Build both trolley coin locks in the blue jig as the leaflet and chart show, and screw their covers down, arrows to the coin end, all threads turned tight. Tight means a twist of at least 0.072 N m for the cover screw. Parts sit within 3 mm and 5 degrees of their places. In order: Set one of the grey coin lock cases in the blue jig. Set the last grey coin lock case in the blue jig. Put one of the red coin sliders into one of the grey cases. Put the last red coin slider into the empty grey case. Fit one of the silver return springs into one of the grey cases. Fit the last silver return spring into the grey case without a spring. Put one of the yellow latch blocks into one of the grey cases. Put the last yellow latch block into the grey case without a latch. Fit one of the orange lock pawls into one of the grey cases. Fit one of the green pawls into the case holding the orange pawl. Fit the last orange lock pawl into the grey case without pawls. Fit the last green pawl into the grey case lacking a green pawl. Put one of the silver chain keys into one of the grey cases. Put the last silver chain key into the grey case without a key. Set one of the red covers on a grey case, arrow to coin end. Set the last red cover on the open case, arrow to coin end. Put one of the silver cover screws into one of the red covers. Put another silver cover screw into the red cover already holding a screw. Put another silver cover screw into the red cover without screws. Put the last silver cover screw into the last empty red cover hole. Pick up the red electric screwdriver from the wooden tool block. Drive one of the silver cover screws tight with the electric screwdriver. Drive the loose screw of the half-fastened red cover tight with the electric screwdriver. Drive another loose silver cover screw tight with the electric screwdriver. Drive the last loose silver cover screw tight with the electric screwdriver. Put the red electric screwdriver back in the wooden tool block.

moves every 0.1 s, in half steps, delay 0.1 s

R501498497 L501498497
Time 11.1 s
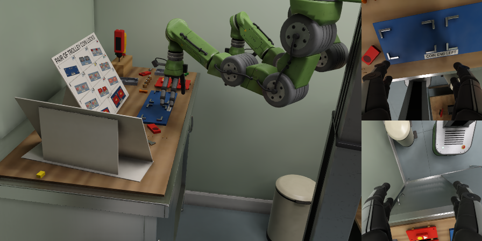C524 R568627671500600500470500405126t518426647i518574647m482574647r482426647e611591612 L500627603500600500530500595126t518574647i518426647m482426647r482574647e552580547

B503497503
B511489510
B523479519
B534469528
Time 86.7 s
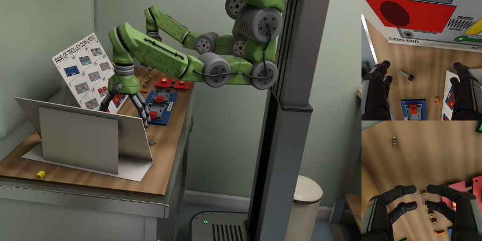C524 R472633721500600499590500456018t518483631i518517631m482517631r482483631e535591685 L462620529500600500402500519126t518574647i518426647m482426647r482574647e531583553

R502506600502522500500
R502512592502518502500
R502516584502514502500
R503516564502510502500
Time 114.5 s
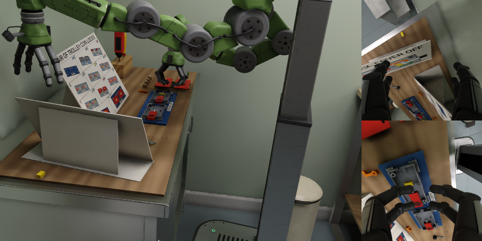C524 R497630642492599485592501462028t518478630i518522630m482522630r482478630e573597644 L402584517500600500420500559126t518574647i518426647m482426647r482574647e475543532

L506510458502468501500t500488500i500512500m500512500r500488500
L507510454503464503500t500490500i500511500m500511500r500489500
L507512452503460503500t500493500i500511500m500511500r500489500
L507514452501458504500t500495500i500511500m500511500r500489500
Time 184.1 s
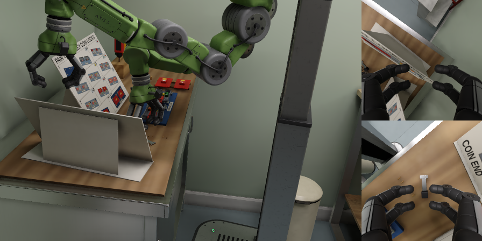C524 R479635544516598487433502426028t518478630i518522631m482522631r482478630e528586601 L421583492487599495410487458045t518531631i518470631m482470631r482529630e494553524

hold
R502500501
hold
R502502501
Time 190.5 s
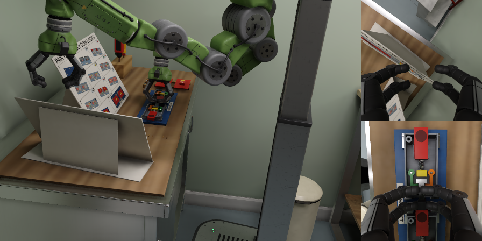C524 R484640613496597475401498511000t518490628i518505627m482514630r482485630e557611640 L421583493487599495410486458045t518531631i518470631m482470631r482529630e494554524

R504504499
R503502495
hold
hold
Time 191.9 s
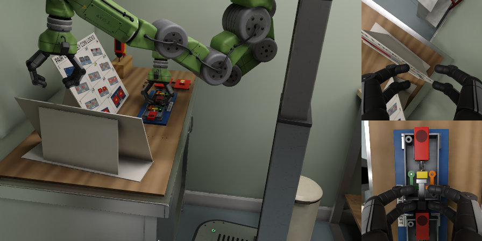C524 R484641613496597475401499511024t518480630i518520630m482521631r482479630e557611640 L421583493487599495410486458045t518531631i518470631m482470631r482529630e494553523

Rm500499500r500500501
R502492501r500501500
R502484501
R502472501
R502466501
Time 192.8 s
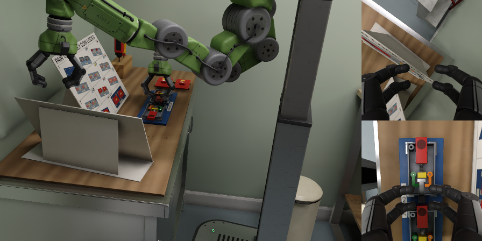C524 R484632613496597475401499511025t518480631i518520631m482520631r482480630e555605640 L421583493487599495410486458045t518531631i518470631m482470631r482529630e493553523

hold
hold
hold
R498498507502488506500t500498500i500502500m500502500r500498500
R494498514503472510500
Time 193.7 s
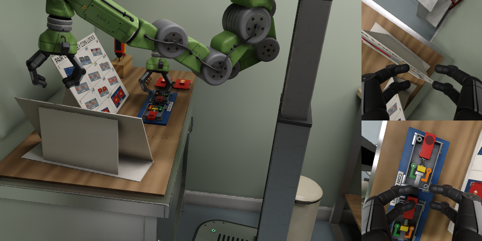C524 R481631617494597476404488475028t518478631i518522631m482522631r482478630e554604640 L421583493487599495410486458045t518531631i518470631m482470631r482529630e494553523

R477498542511422522500
R476496545511422524500
R474498545511422524500
R472498548513422521500
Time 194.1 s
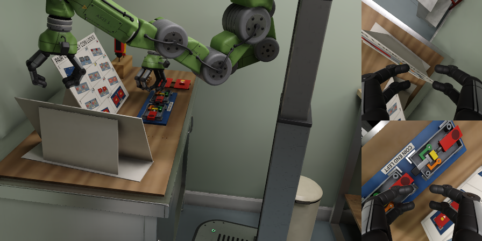C524 R474631627490597479440477424028t518478631i518522631m482522631r482478630e552600643 L421583493487599495410486458045t518531631i518470631m482470631r482529630e494553523

R472498548514422521500
R471498548514422521500
R468498547514422521500
R467498550514424521500
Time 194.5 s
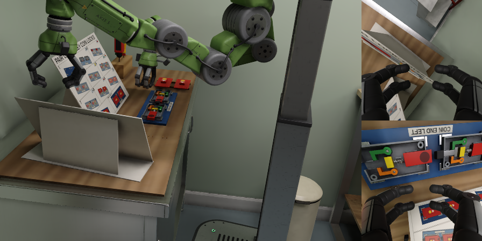C524 R469631636488598482485480403029t518478631i518522631m482522631r482478630e549597644 L421583493487599495410486458045t518531631i518470631m482470631r482529630e494554523

R465496550516424520500
R464498548516422518500
R460496547518422518500
R459496545518422518500
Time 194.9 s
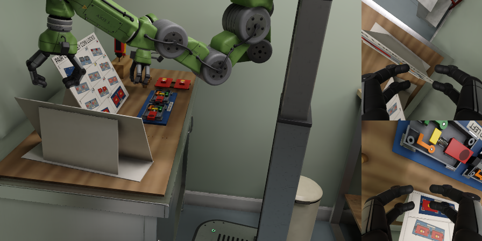C524 R459631647484597484547494412029t518478631i518522631m482522631r482478630e543593648 L421583493487599495410486458045t518531631i518470631m482470631r482529630e494554523

R457496544520422517500
R454498543520422517500
R452496541520422517500
R449496540522424517500
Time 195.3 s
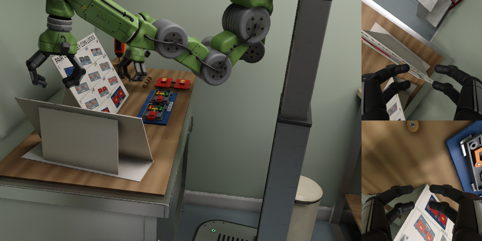C524 R449630655481597487586511450029t518478631i518522631m482522631r482478630e535589651 L421583493487599495410486458045t518531631i518470631m482470631r482529630e494554523

R446496537522424518500
R444498535524424518500
R443498532525424515500
R441498528525424515500
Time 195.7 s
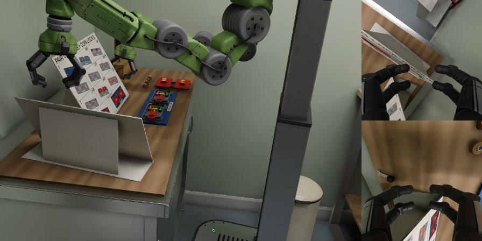C524 R439630662476597491597523497029t518478631i518522631m482522631r482478630e529586653 L421583493487599495410486458045t518531631i518470631m482470631r482529630e494554523

R440500524527424515500
R439502520527424515500
R440502516529424514500
R436504511529426514500e457466502
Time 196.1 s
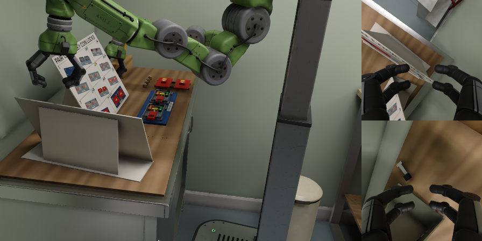C524 R424631667471596495577527557029t518478631i518522631m482522631r482478630e518579655 L421583493487599495410486458045t518531631i518470631m482470631r482529630e494554523

R430512504529436514500e452466500
R425518501525450513500
R437520498520466511500
R455512495514478511500
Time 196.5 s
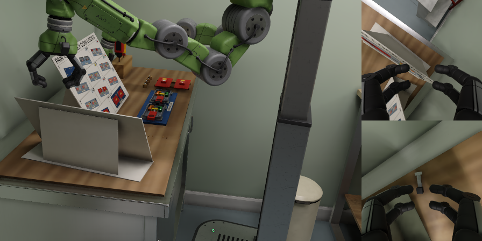C524 R409634667465594500549519585029t518478631i518522631m482522631r482478630e508572655 L421583493487599495410486458045t518531631i518470631m482470631r482529630e494554523

R479508494
hold
hold
hold
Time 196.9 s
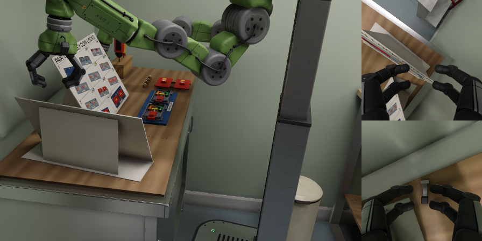C524 R406635666462593501544517588029t518478631i518522631m482522631r482478630e506571655 L421583493487599495410486458045t518531631i518470631m482470631r482529630e494554523

hold
hold
hold
R502500501
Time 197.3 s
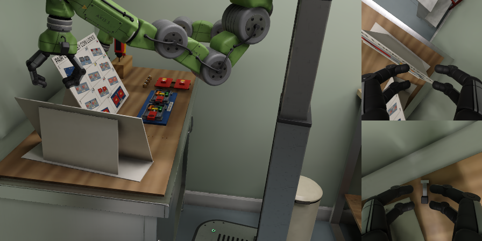C524 R406635666462593501544518588029t518478631i518522631m482522631r482478630e506572655 L421583493487599495410486458045t518531631i518470631m482470631r482529630e494554523

hold
R504498501
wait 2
R504512501
R506524500
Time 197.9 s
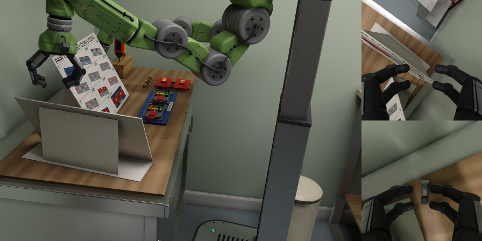C524 R406635666462592501544518588029t518478631i518522631m482522631r482478630e506572655 L421583493487599495410486458045t518531631i518470631m482470631r482529630e494554523

R506534500
R506532500
R506528500
R504518501
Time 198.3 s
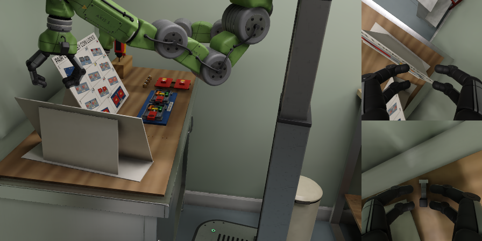C524 R406642666462593501544518588029t518478631i518522631m482522631r482478630e506574655 L421583493487599495410486458045t518531631i518470631m482470631r482529630e494554523

R504508501
hold
hold
hold
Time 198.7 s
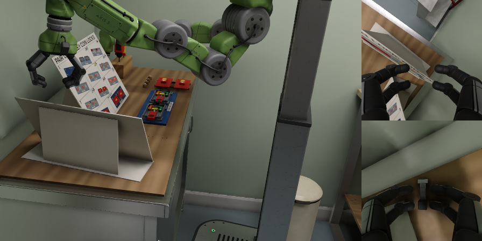C524 R406644666462593501544518588029t518478631i518522631m482522631r482478630e506575655 L421583493487599495410486458045t518531631i518470631m482470631r482529630e494554523

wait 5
R507498502500502500500t500507500i500494500m500494500r500505500
Rt500511500i500489500m500489500r500511500
Rt500502499i500497499m500497498r500502499e501510498
R502496501501500502500t500502498i500495497m500495497r500505497
Rt500503497i500495496m500493495r500506496
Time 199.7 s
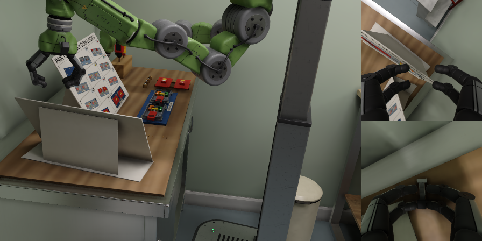C524 R406644666462593501545517588015t518484630i518516630m482516631r482483630e507576654 L421583493487599495410486458045t518531631i518470631m482470631r482529630e494554523

Ri500494497
Rr500506498
Rr500506498
hold
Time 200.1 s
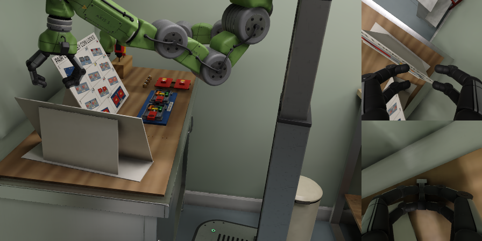C524 R406644666462592501545517588006t518488628i518510627m482515629r482485629e507576654 L421583493487599495410486458045t518531631i518470631m482470631r482529630e494554523

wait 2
R504496501
R504486501
R506474500499502498500
R518464503493512498500
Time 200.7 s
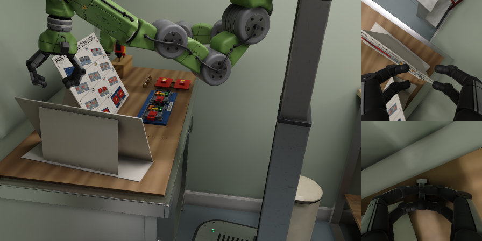C524 R406643666462592501545517588005t518489628i518510627m482515629r482485629e507576654 L421583493487599495410486458045t518531631i518470631m482470631r482529630e494554523

R529464506487526498500
R547470511478544496500
R560474511472558496500e537534506 Le496498499
R568482511467568493500e543538506
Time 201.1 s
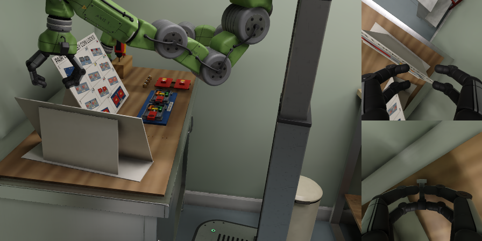C524 R413636668464593499564525573005t518489628i518510627m482515629r482485629e514580655 L421583493487599495410486458045t518531631i518470631m482470631r482529630e494553523

R568488511466574491500
R565492510466576489500
R567496507466576489500
R564496506467576489500
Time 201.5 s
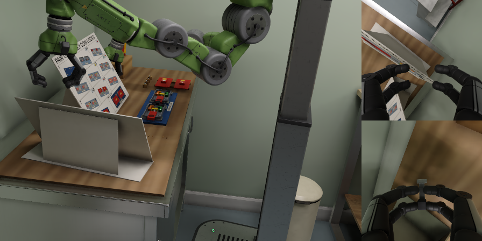C524 R424634669467594496589533532005t518489628i518510627m482515629r482485629e520585656 L421583493487599495410486458045t518531631i518470631m482470631r482529630e494553523

R563496502467576487500
R563498500469578486500
R562498498468578484500
R559498495470578484500
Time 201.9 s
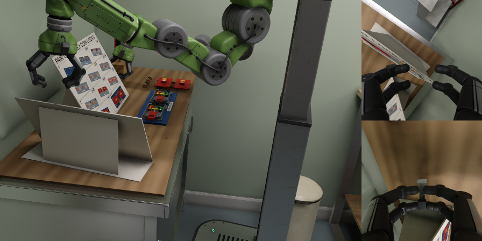C524 R437633670470595491593526475005t518489628i518510627m482515629r482485629e529591657 L421583493487599495410486458045t518531631i518470631m482470631r482529630e494553523

R557498496472578483500
R556500492472578481500
R555500490472576481500
R555500488473576481500
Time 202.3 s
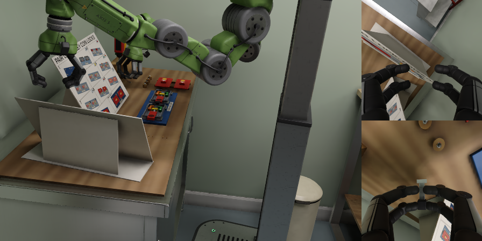C524 R448633668475596487567507426005t518489628i518510627m482515629r482485629e536595656 L421583493487599495410486458045t518531631i518470631m482470631r482529630e494553523

R553500488475576480500
R550498487475578478500
R548498486475578478500
R548498486477578478500
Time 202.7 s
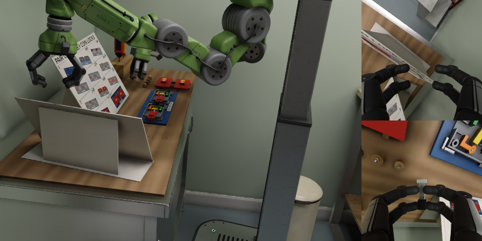C524 R460633665479596481511483402005t518489628i518510627m482515629r482485629e543599655 L421583493487599495410486458045t518531631i518470631m482470631r482529630e494553523

R545498484478576475500
R545496484478576475500
R544496485480576475500
R544498487479576473500
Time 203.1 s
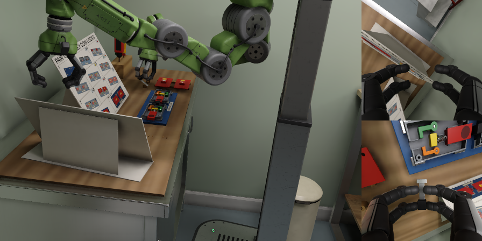C524 R469632661483596477456472415005t518489628i518510627m482515629r482485629e548601654 L421583493487599495410486458045t518531631i518470631m482470631r482529630e494553523

R544498487481576472500
R546498486481576472500
R546500486483576472500
R547502488483572472500
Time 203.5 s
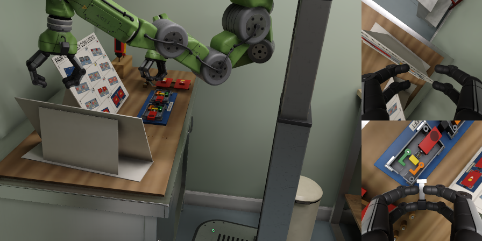C524 R477632659487595473418474449005t518489628i518510627m482515629r482485629e552603653 L421583493487599495410486458045t518531631i518470631m482470631r482529630e494553523

R547502490485568471500
R545506491488560474500
R539510492492548479500
R528516496494532487500
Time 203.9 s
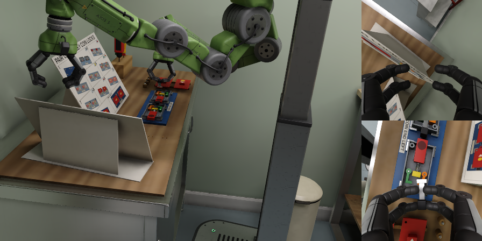C524 R486632656491594468401490496005t518489628i518510627m482515629r482485629e559601651 L421583493487599495410486458045t518531631i518470631m482470631r482529630e494553523

R516518499496516493500
R507514502497506497500
R502504501
R502498501500500500500
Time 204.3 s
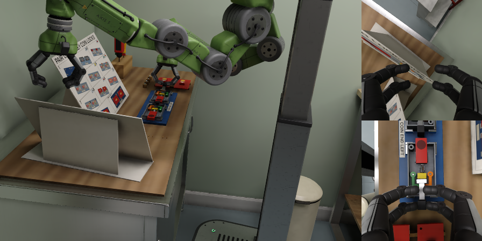C524 R490636656493594466401496512005t518489628i518510627m482515629r482485629e562603650 L421583493487599495410486458045t518531631i518470631m482470631r482529630e494553523

hold
hold
hold
hold
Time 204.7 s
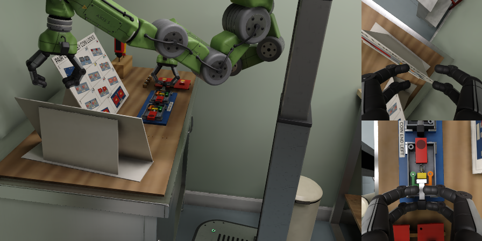C524 R490636655493594467401496512005t518489628i518510627m482515629r482485629e562603650 L421583493487599495410486458045t518531631i518470631m482470631r482529630e494553523

hold
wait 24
R501502502497500505500
R501504502494502508500e506514500
R501508502
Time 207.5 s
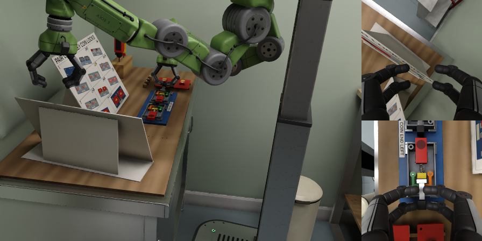C524 R490636656491593466401495512005t518489628i518510627m482515629r482485629e563605650 L421583493487599495410486458045t518531631i518470631m482470631r482529630e494553523

R502510501
R506508500499500502500e504502499
R509504502499500498500
R503504503497500482500
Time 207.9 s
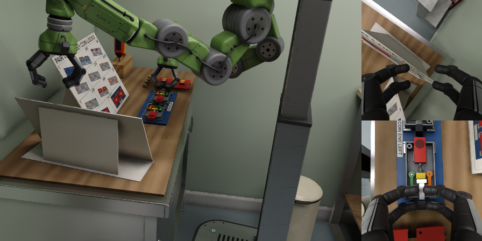C524 R490638655489593464401493513005t518489628i518510627m482515629r482485629e564606650 L421583493487599495410486458045t518531631i518470631m482470631r482529630e494553523

R497504503497500468500
R494504502497500470500
R498506501499500482500
R500508500498500492500
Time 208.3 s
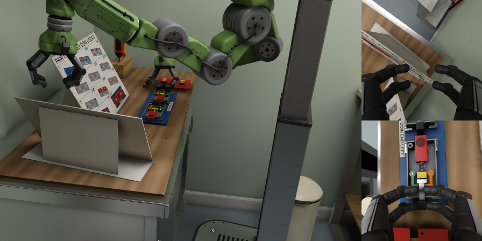C524 R489639656506592462402512513005t518489628i518510627m482515629r482485629e556596652 L421583493487599495410486458045t518531631i518470631m482470631r482529630e494553523

R502508499
R504504499
R503502497
hold
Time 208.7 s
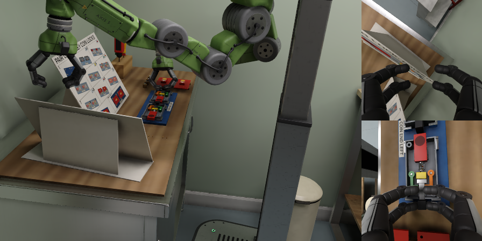C524 R489640655508592461402514513005t518489628i518510627m482515629r482485629e556596653 L421583493487599495410486458045t518531631i518470631m482470631r482529630e494553523

L502498501
hold
hold
hold
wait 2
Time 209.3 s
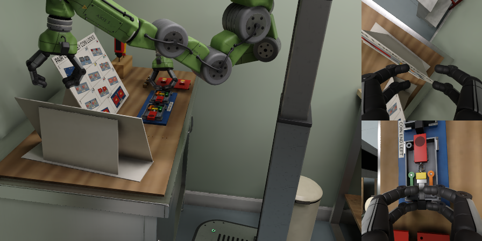C524 R489640655508592462402514513005t518489628i518510627m482515629r482485629e556597652 L421583493487599495410486458045t518531631i518470631m482470631r482529630e494553523

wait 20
Rr500505498
Rt500497501i500503501m500498499r500501499
Rt500493503i500508503m500503501r500497501
Rt500491503i500510504m500505502r500495502
Ri500508503m500506501r500495502
